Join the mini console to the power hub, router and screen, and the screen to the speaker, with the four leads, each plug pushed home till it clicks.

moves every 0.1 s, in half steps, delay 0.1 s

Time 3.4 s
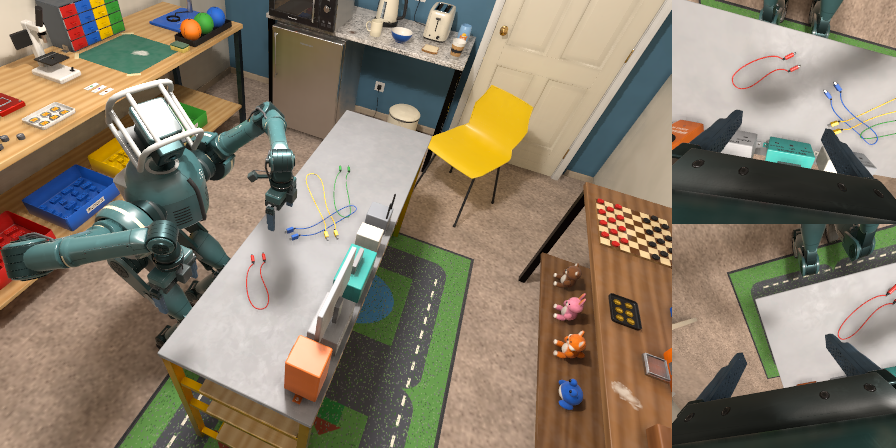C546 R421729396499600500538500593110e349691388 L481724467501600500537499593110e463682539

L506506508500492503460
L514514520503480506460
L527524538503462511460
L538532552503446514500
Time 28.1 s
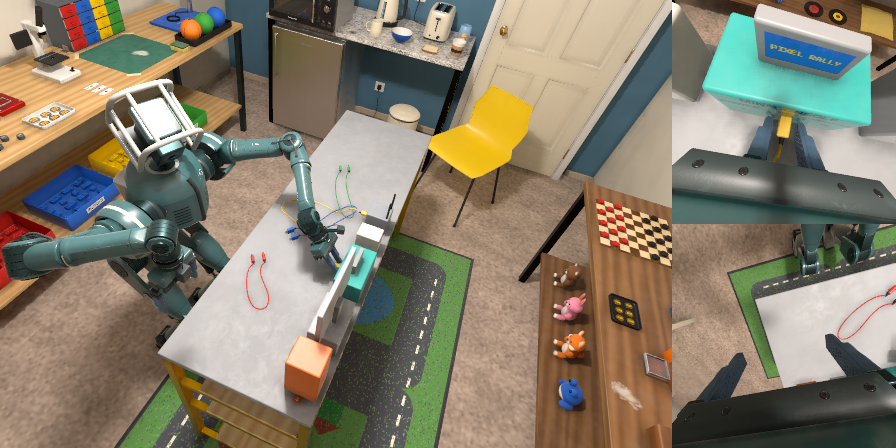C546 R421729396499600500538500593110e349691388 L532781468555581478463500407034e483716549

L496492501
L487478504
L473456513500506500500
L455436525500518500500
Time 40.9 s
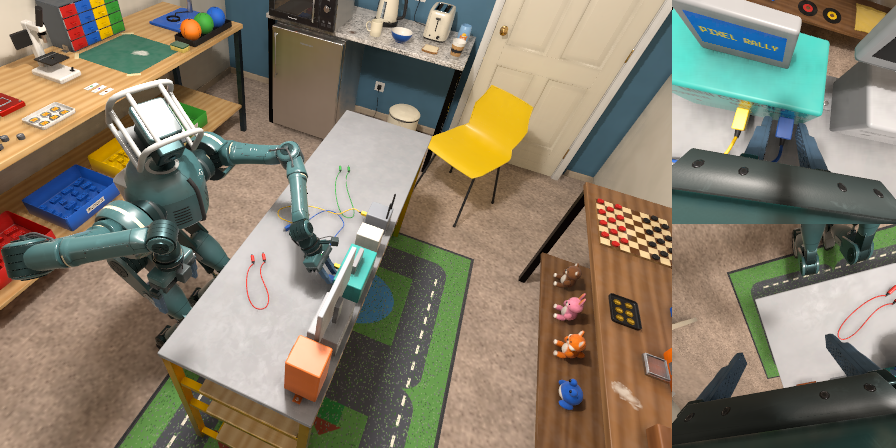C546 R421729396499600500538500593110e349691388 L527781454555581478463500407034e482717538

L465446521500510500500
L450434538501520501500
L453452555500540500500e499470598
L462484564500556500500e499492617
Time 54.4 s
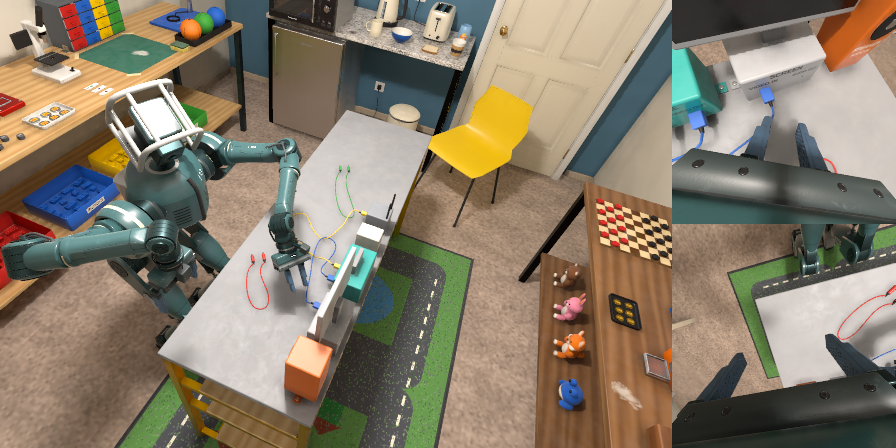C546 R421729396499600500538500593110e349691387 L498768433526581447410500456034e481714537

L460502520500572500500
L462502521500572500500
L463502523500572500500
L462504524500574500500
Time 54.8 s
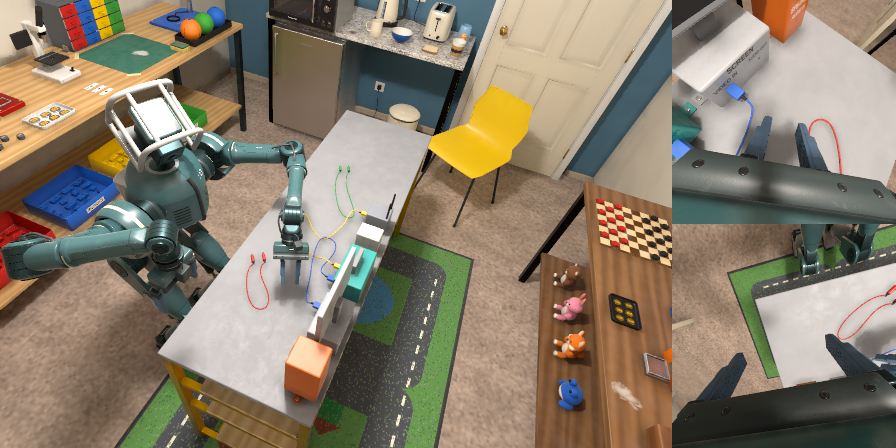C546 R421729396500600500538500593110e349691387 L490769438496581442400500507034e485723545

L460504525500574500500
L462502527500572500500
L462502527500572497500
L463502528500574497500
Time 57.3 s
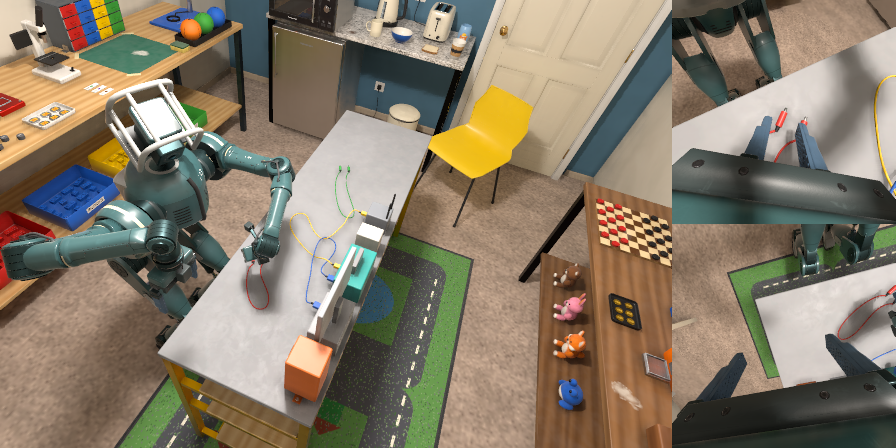C546 R421729396499600500538500593110e349691388 L458779472473582551588500547034e475721518

L493516510499498499500
L492530517500496500500
L490540518500496500500
L492542514
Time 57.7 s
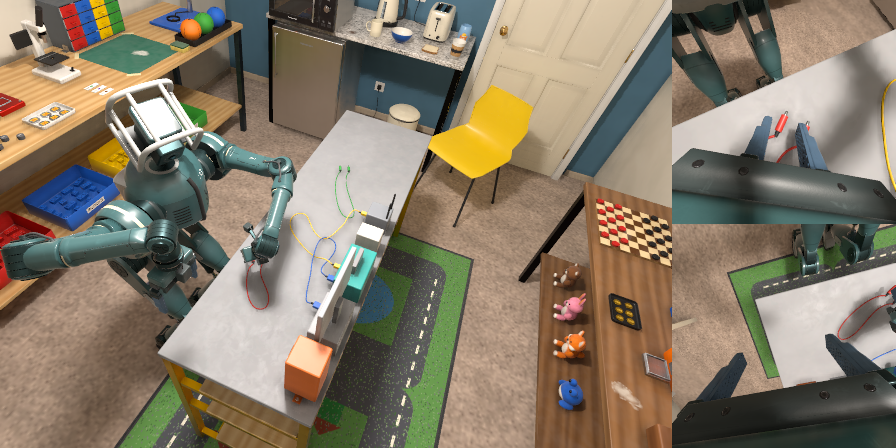C546 R421729396499600500538500593110e349691387 L457783475472582550587500549034e477722520

L494538508
L497526503
L499516501
hold
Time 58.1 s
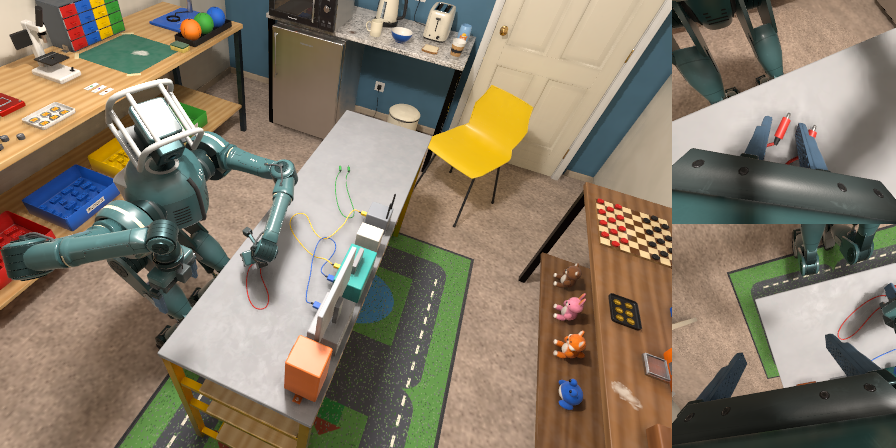C546 R421729396499600500538500593110e349691387 L456790476472582550587500549034e478726521

hold
L500504500500500500466
hold
hold
hold
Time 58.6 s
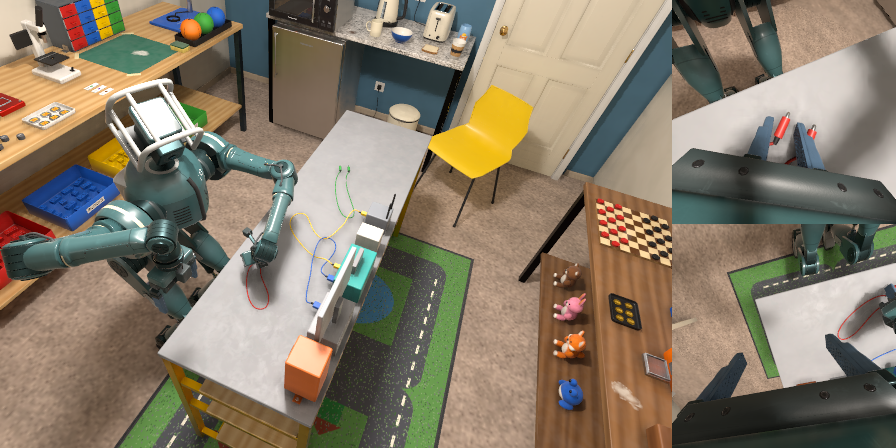C546 R421729396499600500538500593110e349691388 L456790477472582550587499549020e478726521

hold
hold
L496496501
L496478501e500484506
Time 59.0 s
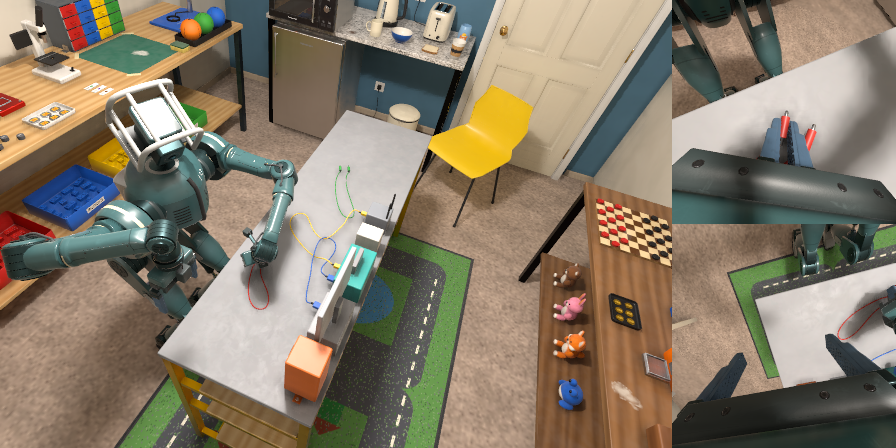C546 R421729396499600500538500593110e349691387 L456790476472582550587499549011e478726521

L504448501499492501500e500466511
L511418500500478500500
L518422501501460501500
L525452500501444501500
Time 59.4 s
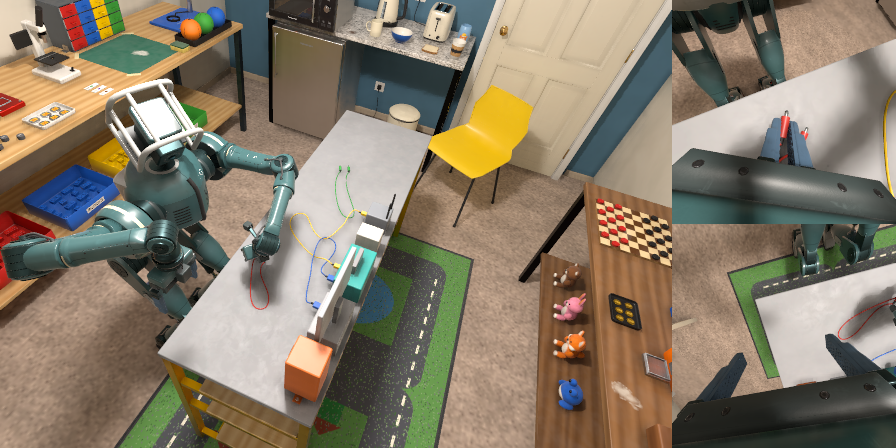C546 R421729396499600500538500593110e349691387 L456780477468582547583500556011e478720524

L531484500501434501500
L533496499501432501500e516498555
L533500499500432500500e514498559
L535500499500432500500e513500561
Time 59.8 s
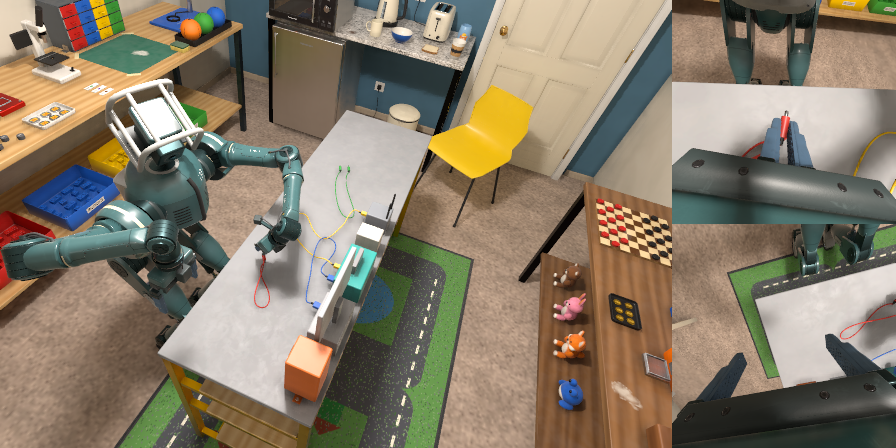C546 R421729396499600500538500593110e349691388 L462774477450582529550500587011e481719534

L537502497500432500500e510500564
L537500497500432500500e507498564
L538500499500432500500e503494565
L541500499499430501500e500494565
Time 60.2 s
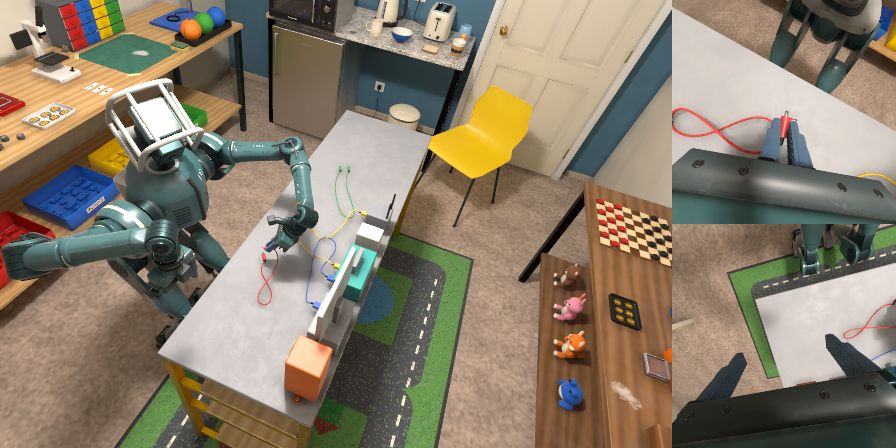C546 R421729396500600500538500593110e349691387 L471774476443582497495500600011e484718551

L542500497499430501500
L542500497500432500500
L544500499500432500500
L545502500500432500500
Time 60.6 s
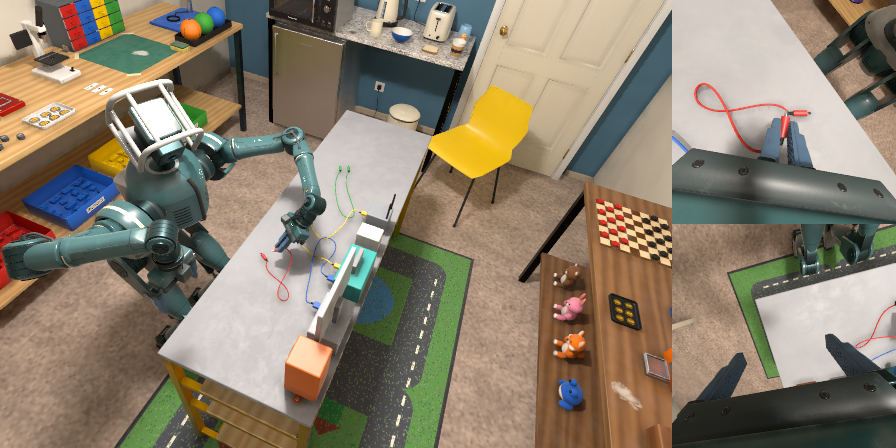C546 R421729396499600500538500593110e349691388 L479774475450581471451500587011e484717561

L545502500500432500500e486480548
L545502500501432501500e483472540
L548500503500432500500e482468533
L548500506500432500500
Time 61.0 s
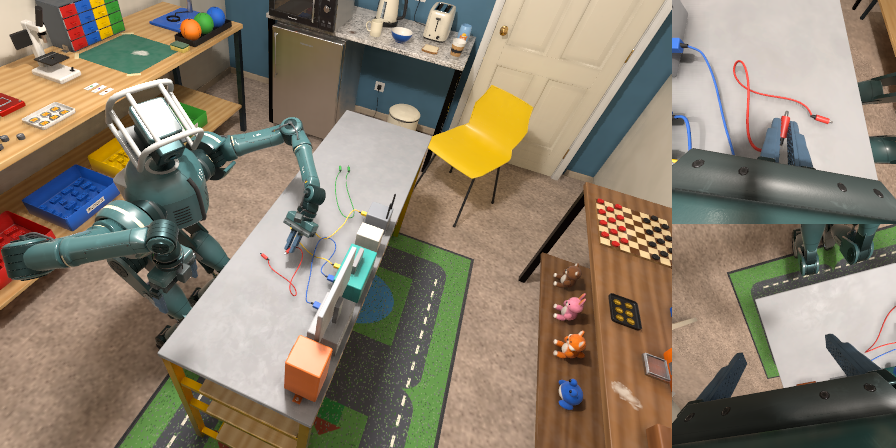C546 R421729396499600500538500593110e349691388 L490775475473581449412500547011e480712573

L548500506500430500500
L548502506500430500500
L549502507500430500500e483458497
L549500510500430500500e486464489
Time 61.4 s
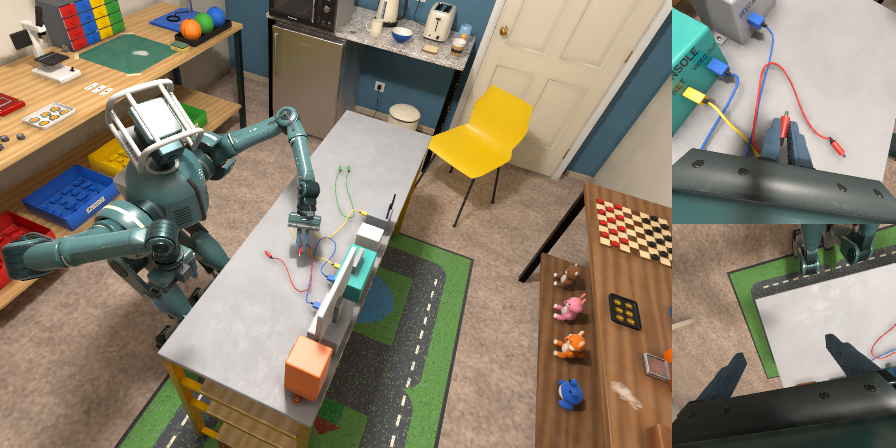C546 R421729396499600500538500593110e349691388 L501775477502581442400500497011e476703575

L548500511499432501500e486462477
L545502511501432501500e489466469
L545502511501432501500e497480469
L547502513500432500500e507500473
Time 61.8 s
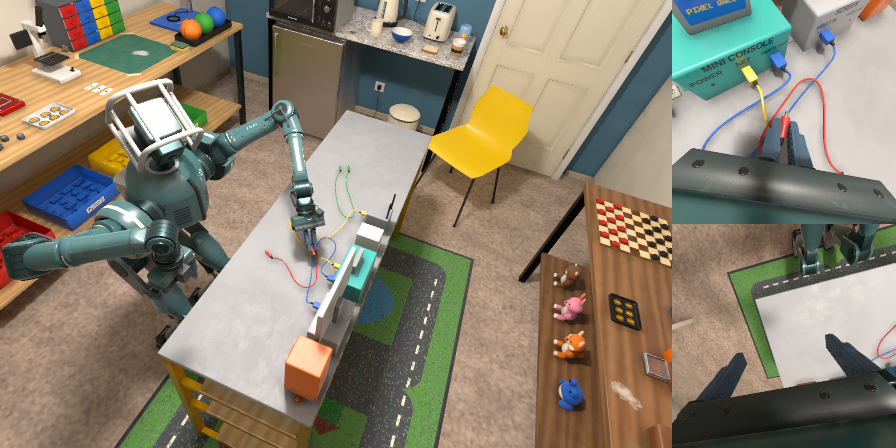C546 R421729396499600500538500593110e349691388 L511775479530581450414500449011e474697570

L549502513500430500500e517522477
L554506514500430500500e525540477
L558514516499440499500e525542475
L561526513499458499500e525548477
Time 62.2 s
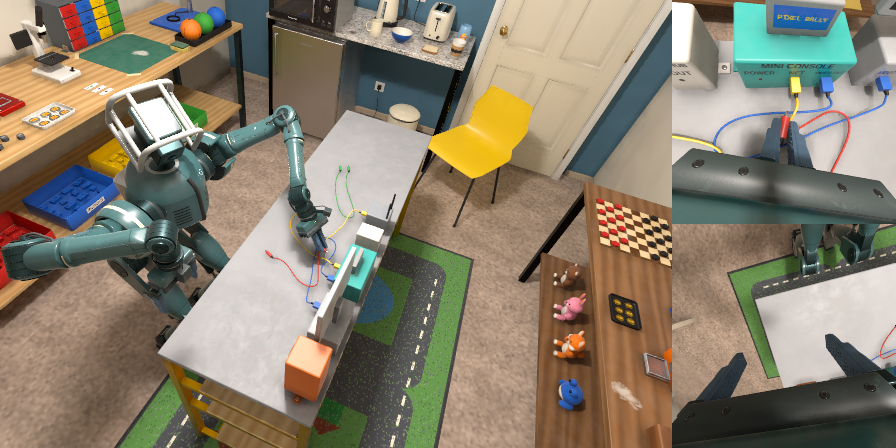C546 R421729396499600500538500593110e349691388 L522776482550581470449500414011e478703565

L557530509500476500500e523548486
L540524506500490500500
L523514503
hold
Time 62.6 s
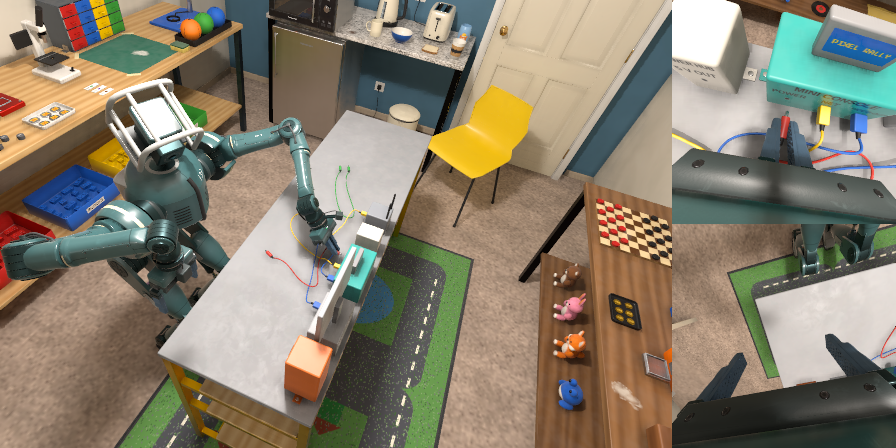C546 R421729396499600500538500593110e349691387 L532781483555581478463500407011e481710562

L503502500500500500500
hold
hold
L501500499
L504498496
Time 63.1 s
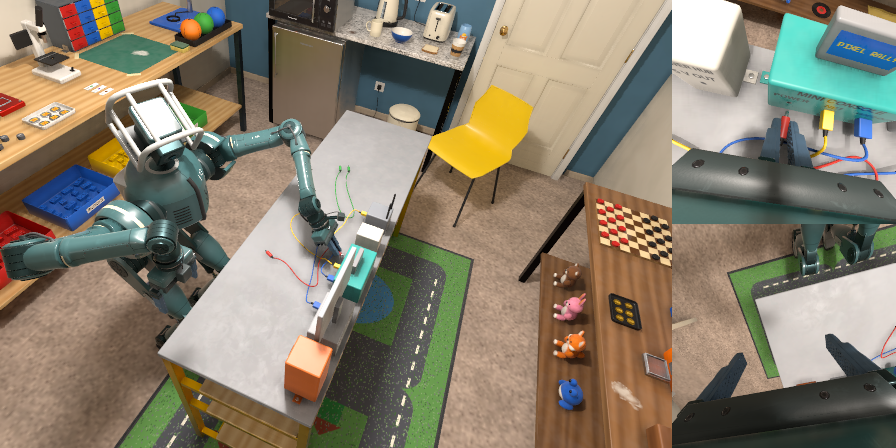C546 R421729396499600500538500593110e349691387 L533782483555581478463500407011e482711562

L508498494
L508500494
L510500496
L511498494
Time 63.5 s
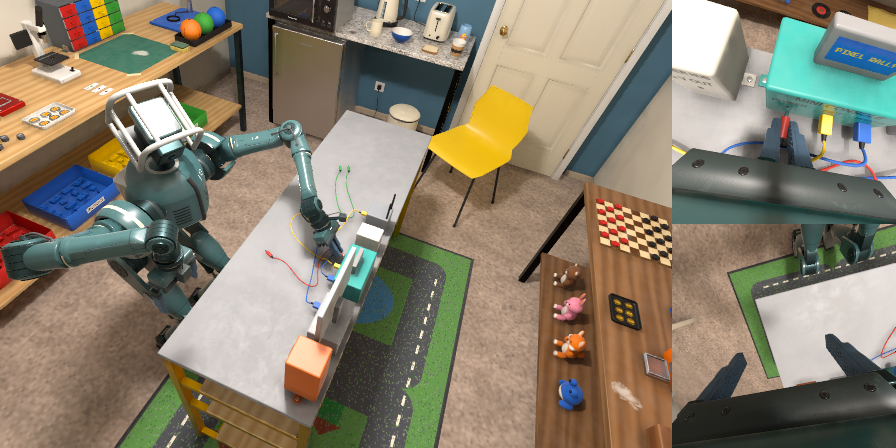C546 R421729396499600500538500593110e349691387 L535782482555581478463500407011e482711561

L513500496
L513502496
hold
hold
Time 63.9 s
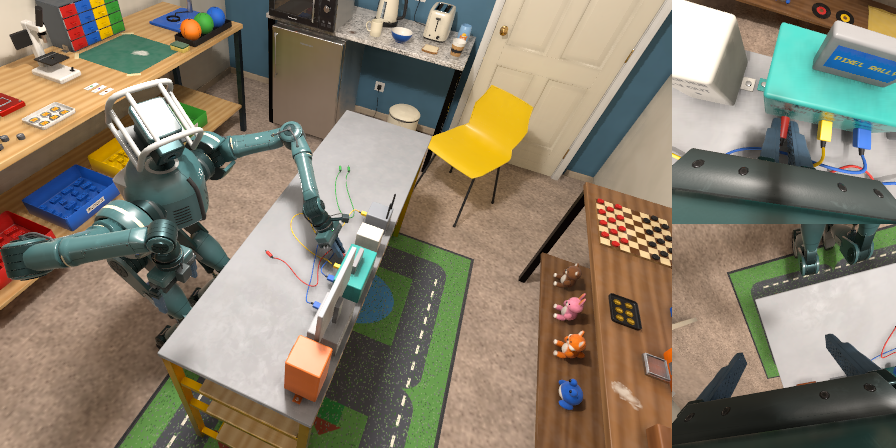C546 R421729396500600500538500593110e349691387 L536781482554581479463500407011e482712560

hold
L513502496
L517502494
L520504494
L521504493
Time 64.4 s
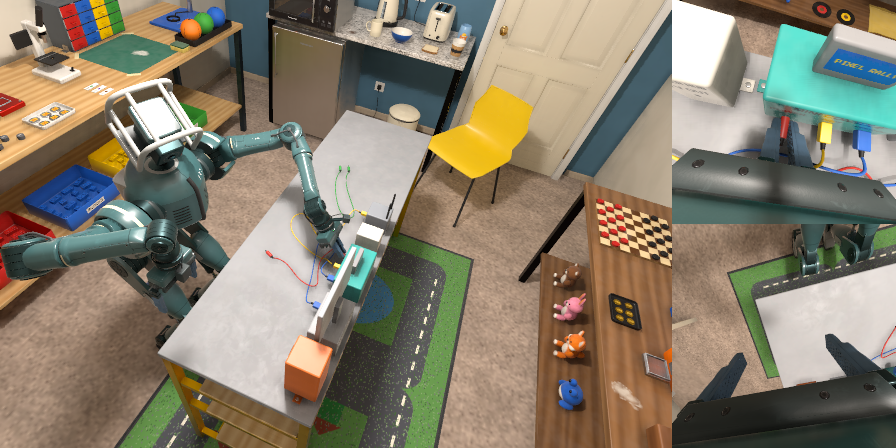C546 R421729396500600500538500593110e349691387 L538781481554581479463500407011e482712559

L517506494
L513504496
L507502499
L500500500
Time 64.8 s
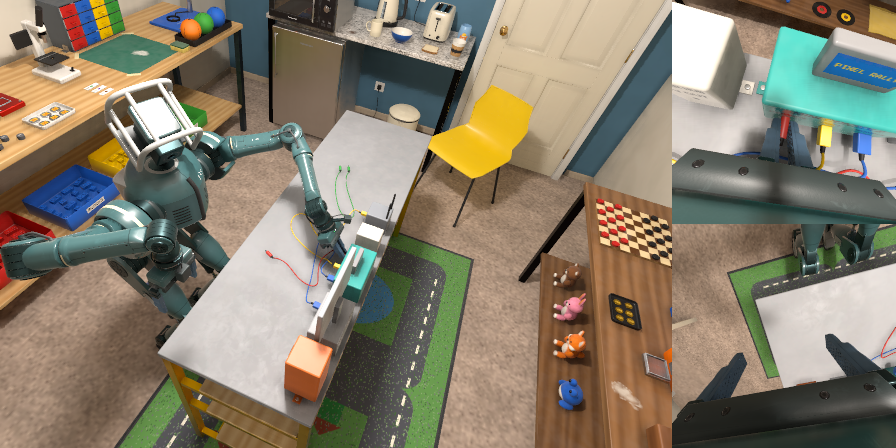C546 R421729396500600500538500593110e349691387 L538781481554581479463500407011e482712559

hold
L500498500
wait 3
L500498500500500500523
hold
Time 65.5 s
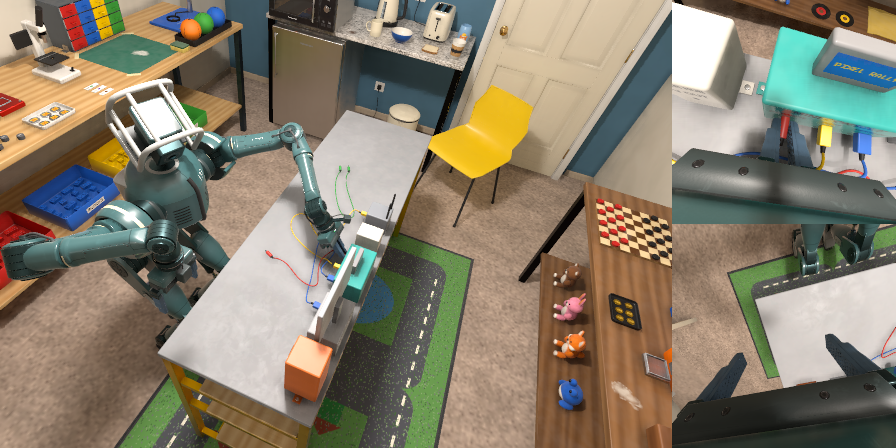C546 R421729396499600500538500593110e349691387 L538782481555581478463500407011e482712559

hold
hold
hold
hold
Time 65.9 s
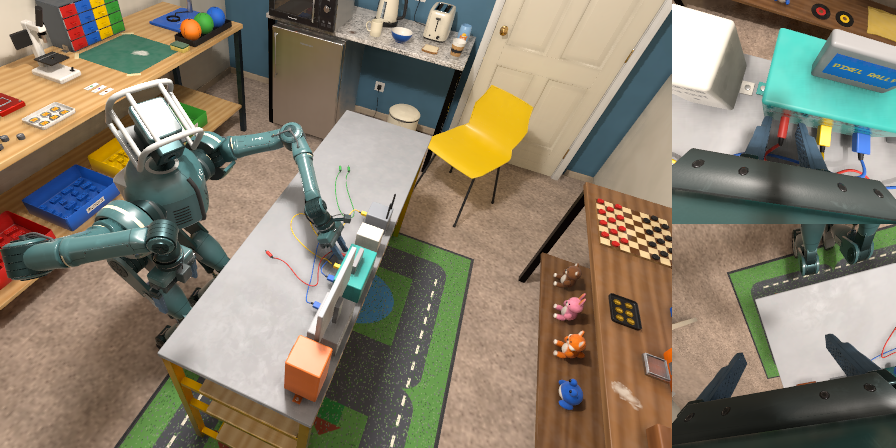C546 R421729396499600500538500593110e349691387 L538781481555581479463500407034e482712559

L499498501
L492486503
L482470507500502500500
L462446510500510500500
L448432510500524500500
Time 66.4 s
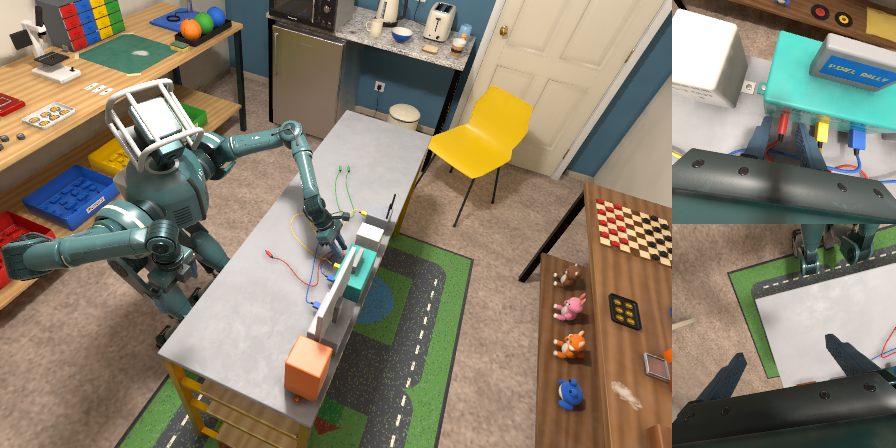C546 R421729396499600500538500593110e349691387 L535777482554581478462500408034e481709563

L449452500500544500500e482480555
L456484490500560500500e489502551
L460500486500566500500
L460502486500568500500
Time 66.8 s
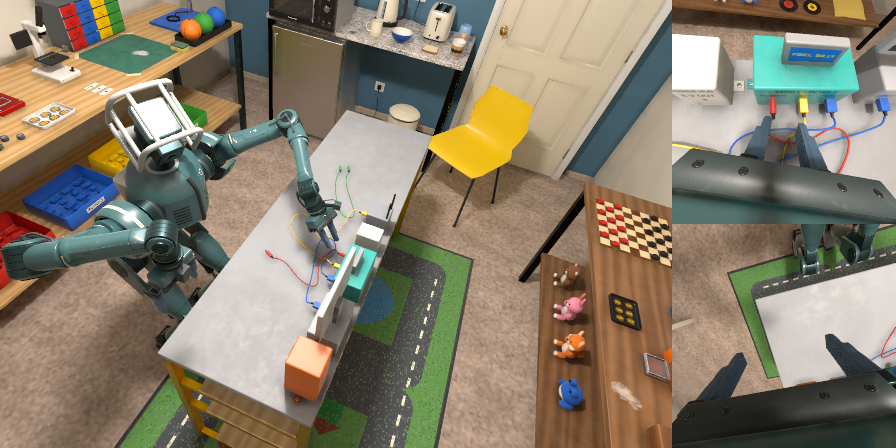C546 R421729396499600500538500593110e349691387 L526769482546581463437500422034e478707572

L460500486500568500500
L459502487500568500500
L459502490500568500500
L460502492500568500500
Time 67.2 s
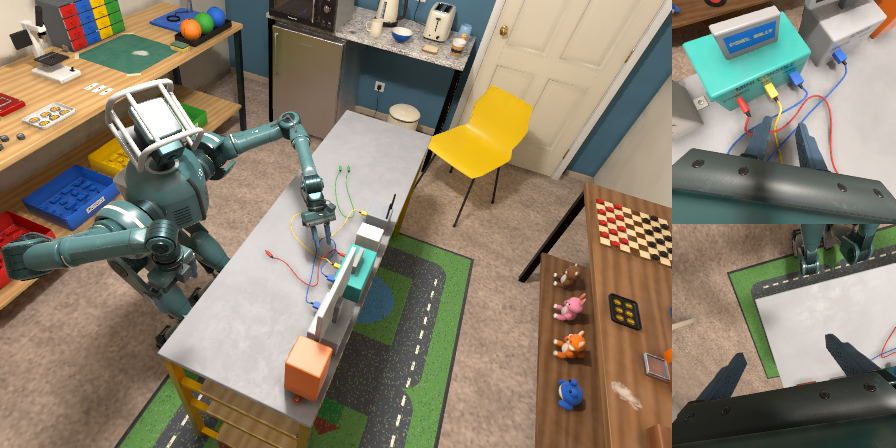C546 R421729396499600500538500593110e349691388 L516769479519581445405500468034e479716579

L460502492500568500500
L458502492499568499500
L456502493499568499500
L458502494500570500500e513518467
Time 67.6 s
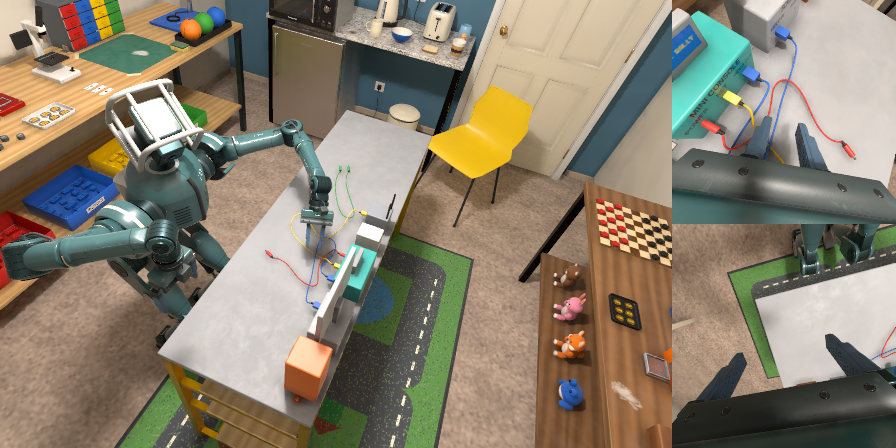C546 R421729396499600500538500593110e349691388 L508769477493581442401500511034e481722578

L460504497501568499500
L460504497500568497500
L459504499499568499500
L460502500500568500500
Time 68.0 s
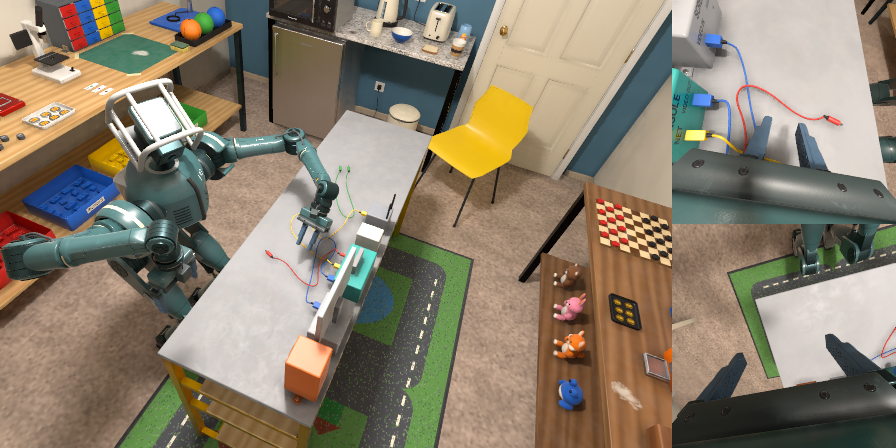C546 R421729396499600500538500593110e349691387 L498770477464581455423500563034e485727567

L463502500500568500500
L463502500500568500500
L465502501501568499500e501496436
L466504503501566499500e499496439
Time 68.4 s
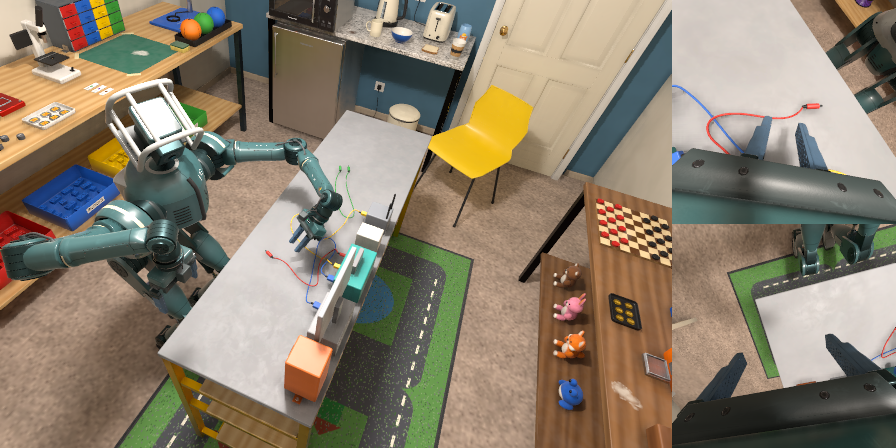C546 R421729396499600500538500593110e349691387 L491770477447581475457500590034e486728557

L466504503499566499500e499500439
L467504501499568499500e494498441
L469502503501568499500e490492442
L469502503501566499500e487476442
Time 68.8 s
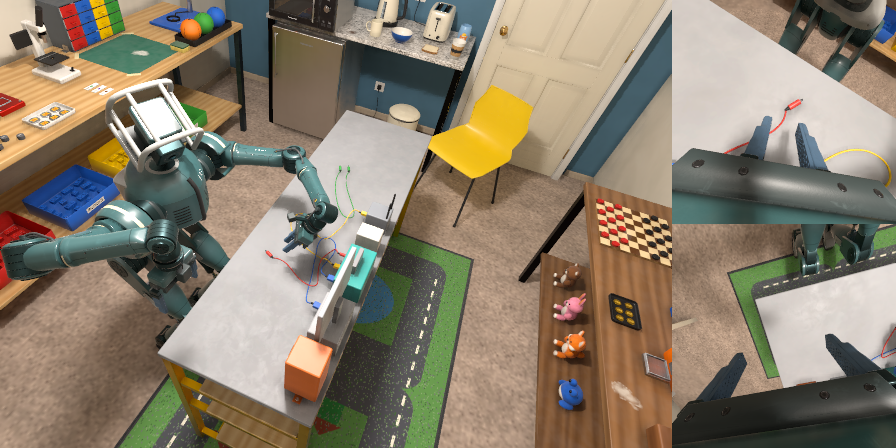C546 R421729396499600500538500593110e349691388 L483771477443582507513500599034e484727541

L470504501500566500500e482460445
L472506503500566500500e479456448
L473516504499562499500e484474456
L475528506500554500500e490498470
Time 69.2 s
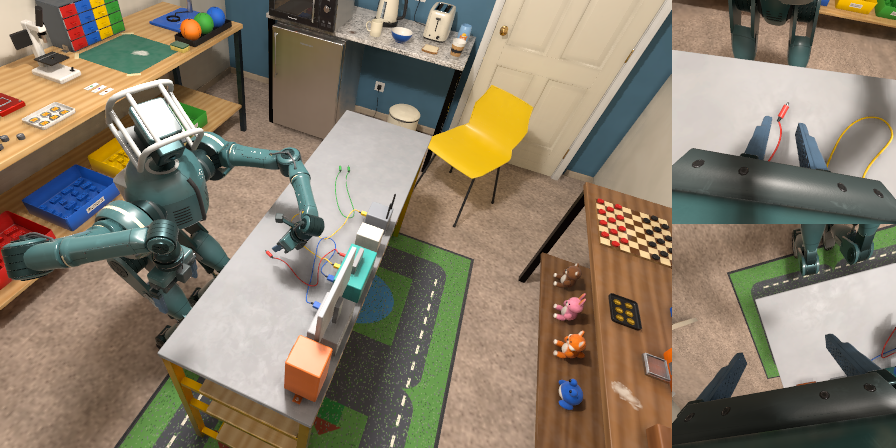C546 R421729396499600500538500593110e349691388 L476772478453582534558500581034e481720531

L482534507500532500500e499512487
L490530507500512500500e503512497
L496518504
hold
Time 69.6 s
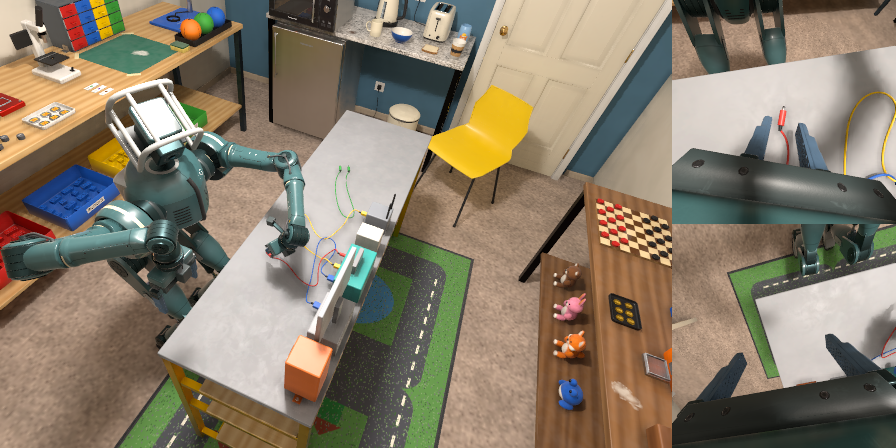C546 R421729396499600500538500593110e349691387 L473778480461582543574500568034e480722529

L500502500500500500500
hold
L500500500500500500493
L496506504
L492514508500498500500
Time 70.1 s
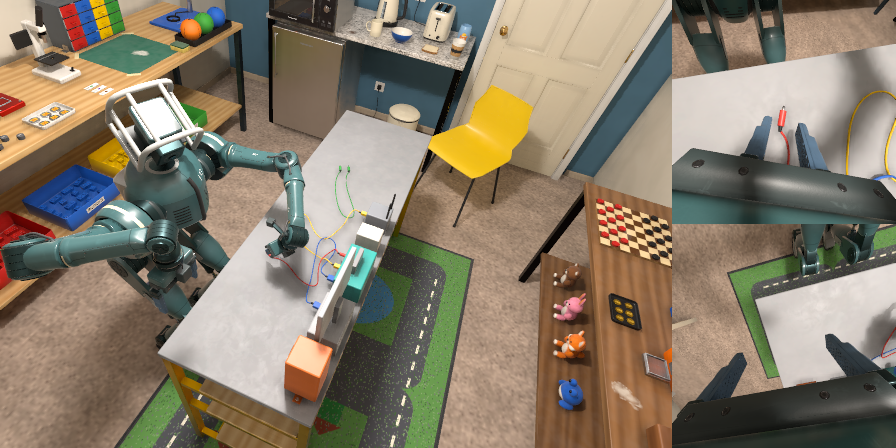C546 R421729396499600500538500593110e349691387 L473779480461582542574500568034e481722529

L486528514
L484538516500496500500
L489542511
L496536507
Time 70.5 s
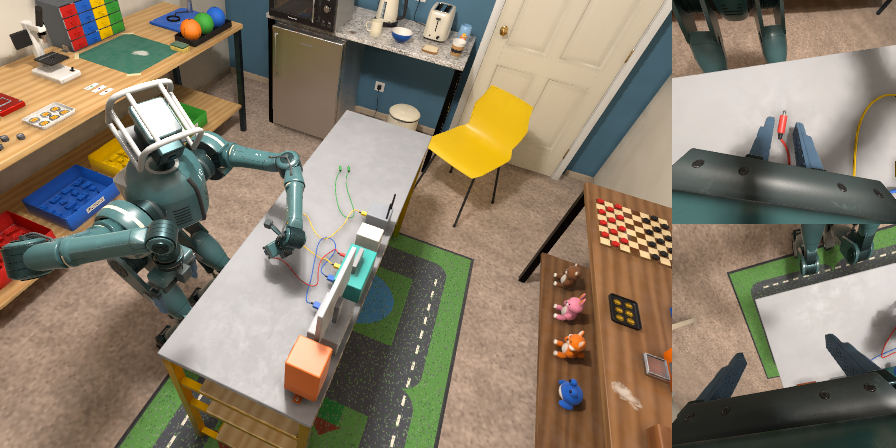C546 R421729396499600500538500593110e349691387 L470784482461582542573500569027e482724532

L497526503
L499516501
hold
hold
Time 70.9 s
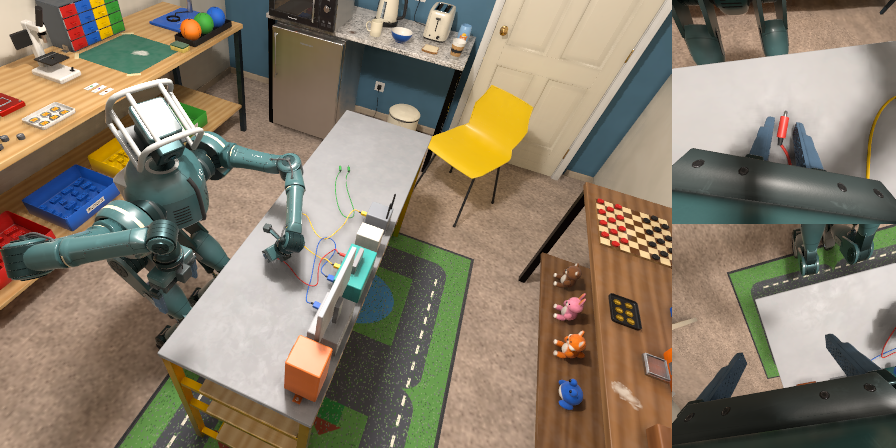C546 R421729396500600500538500593110e349691387 L469790483460582542572500569027e483727533

L499504501500500500473
hold
hold
hold
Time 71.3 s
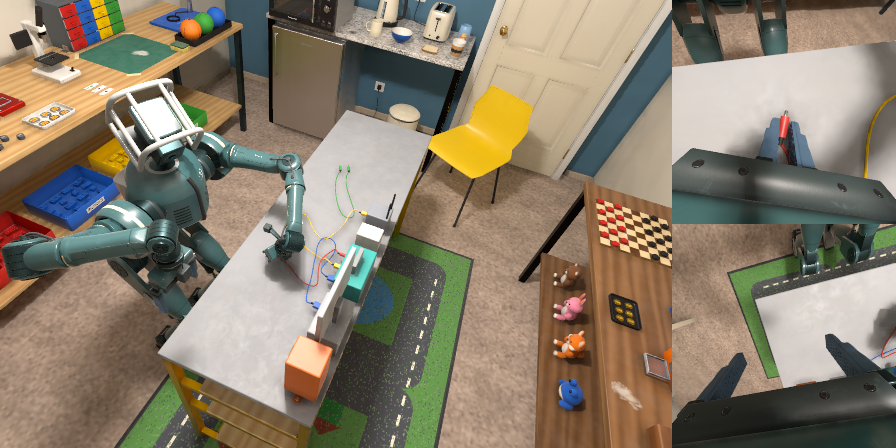C546 R421729396499600500538500593110e349691387 L470790484461582542572499569012e483727533

hold
hold
L499494499
L499478499
L501448501500492500500e499468513
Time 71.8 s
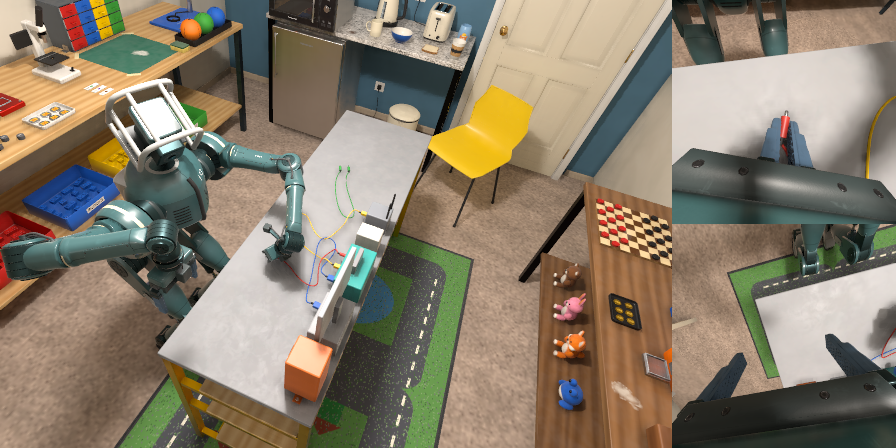C546 R421729396499600500538500593110e349691387 L469789483460582542572500569011e483726533

L510416504500478500500e499452524
L520420508500462500500
L525454511500446500500
L533484513500434503500
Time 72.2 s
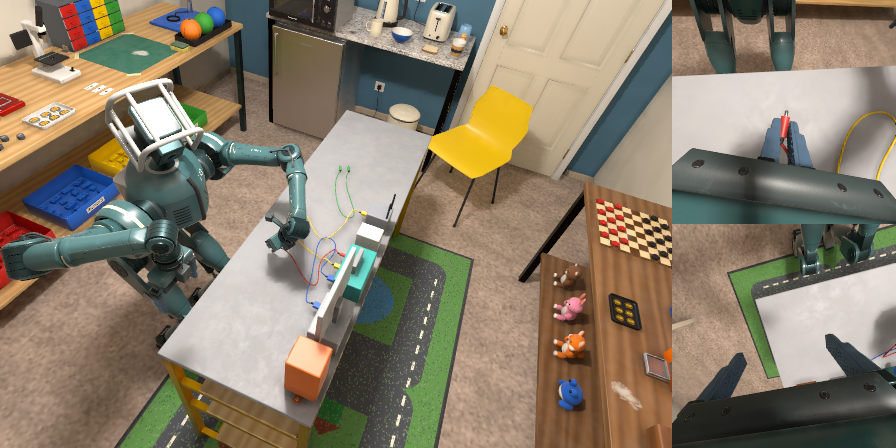C546 R421729396500600500538500593110e349691387 L471776484455582535561500579011e483719538

L535496513500430503500
L537500511501430501500e503498568
L535502510500432500500e500498568
L538500510500432500500e497500571
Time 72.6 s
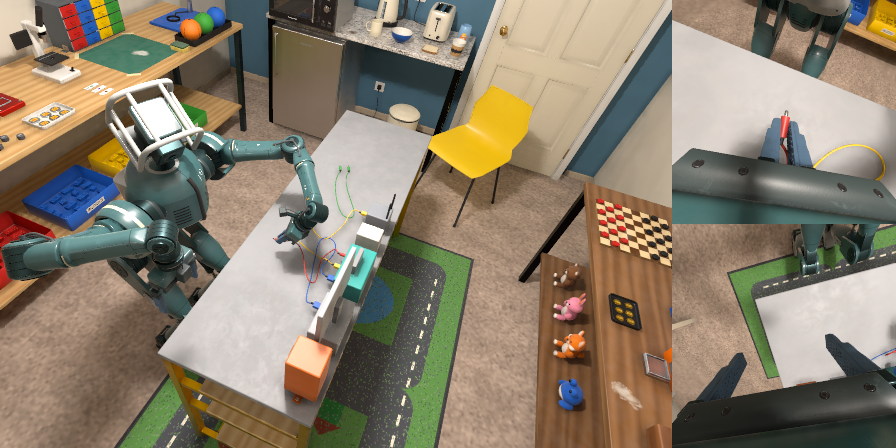C546 R421729396499600500538500593110e349691387 L480774487442582505508500600011e484720556

L540500511500432500500e494498568
L541500513500432500500e490496569
L544502513500430500500e486496571
L544500513499430501500e483496568
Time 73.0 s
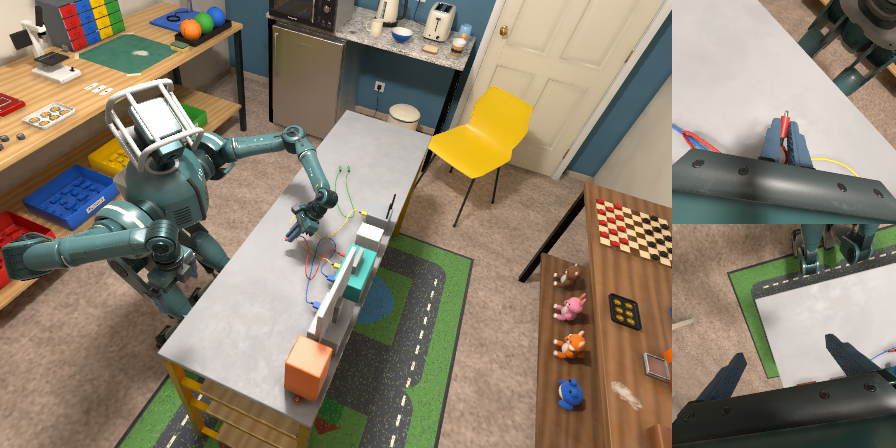C546 R421729396499600500538500593110e349691387 L488774489448582476458500591011e483719571

L544502513499432501500
L545500514500432500500
L547500516500432500500
L548500517500430500500
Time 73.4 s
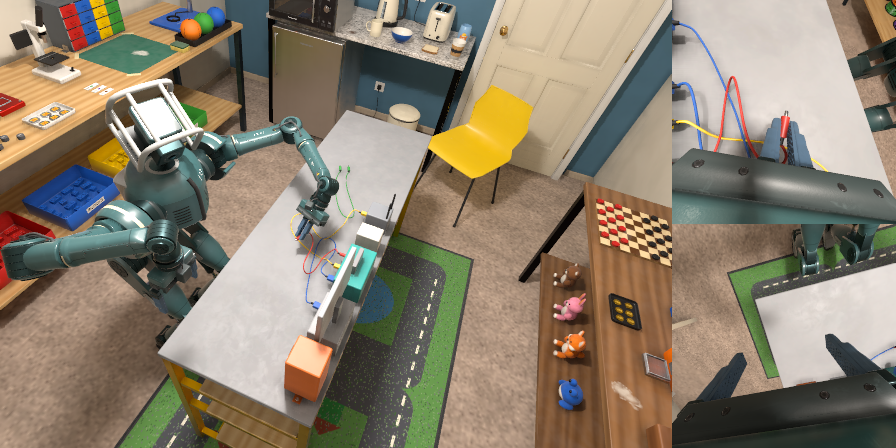C546 R421729396499600500538500593110e349691387 L498774492466581453419500558011e478718584

L549502518500430500500e475482542
L548502517500432500500e476476533
L548500520501432501500e479480527
L548500523501430501500e482488524
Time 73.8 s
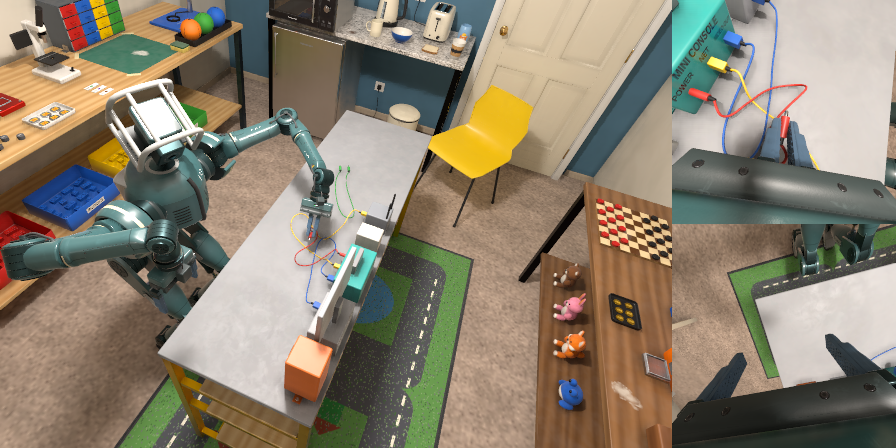C546 R421729396499600500538500593110e349691387 L508775496494581442401500510011e473714592

L548502523500430500500e486500523
L548502523500432500500e492504517
L548502525499430501500e496502507
L548500528500430500500e499496499
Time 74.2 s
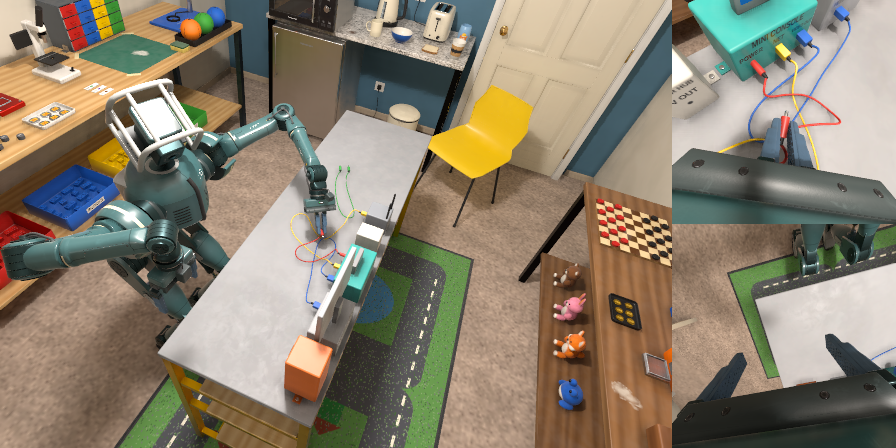C546 R421729396499600500538500593110e349691387 L519775501523581446408500460011e471715595

L548502528500430500500e506498489
L551502528500430500500e511500483
L552508530500430500500
L558516527500440500500
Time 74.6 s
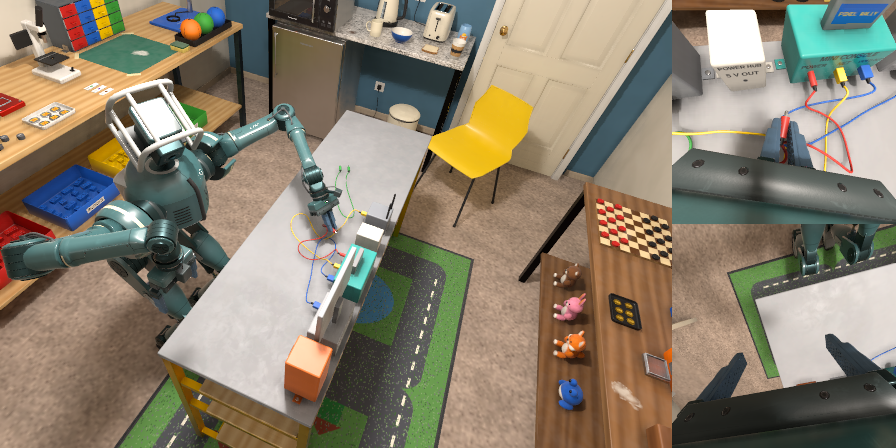C546 R421729396499600500538500593110e349691388 L530775507547581465440500420011e473714592

L562526520500458500500
L554530511500476500500
L537524506
L520512503
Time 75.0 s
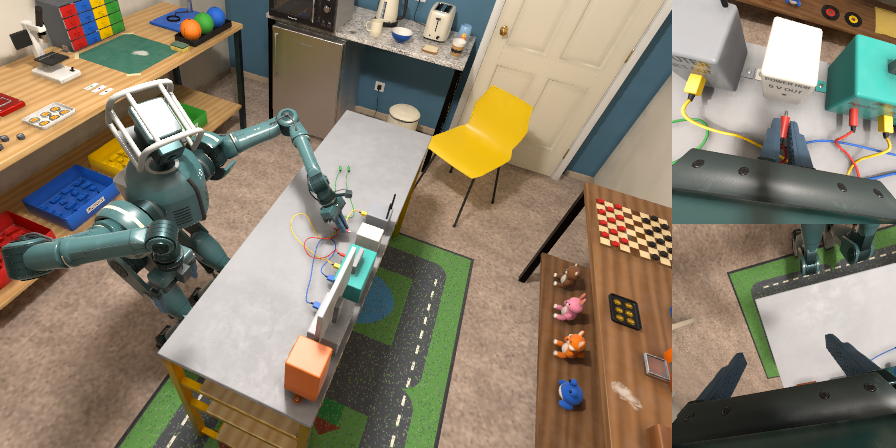C546 R421729396499600500538500593110e349691388 L540780510554581478463500407011e476715586

L507504501
hold
hold
hold
L506500497
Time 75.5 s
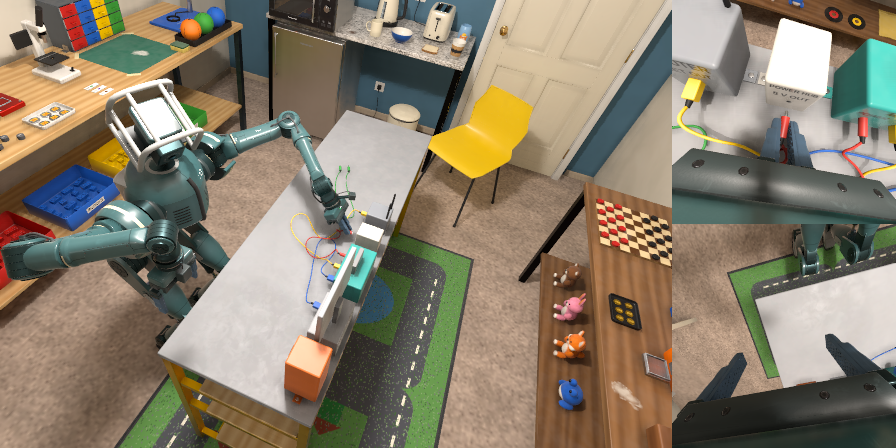C546 R421729396499600500538500593110e349691388 L543782511555581478463500407011e477716585

L510500496
L508502494
L508500494
L510500496
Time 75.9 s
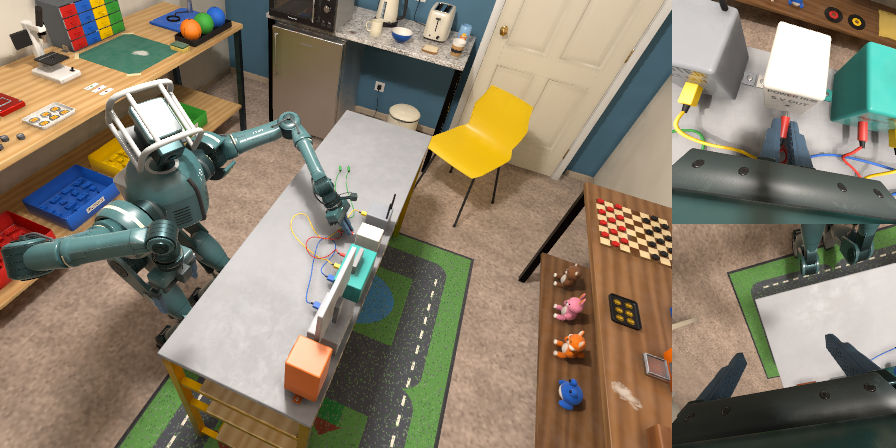C546 R421729396499600500538500593110e349691388 L545782510555581478463500407011e478717584

L513500496
L513502496
L513502496
hold
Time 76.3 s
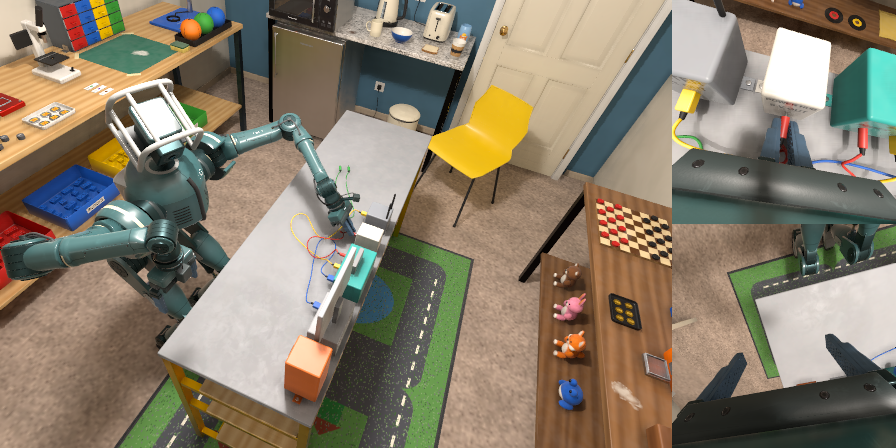C546 R421729396500600500538500593110e349691388 L547782509554581479463500407011e479717582

hold
hold
L510502496
L514502494
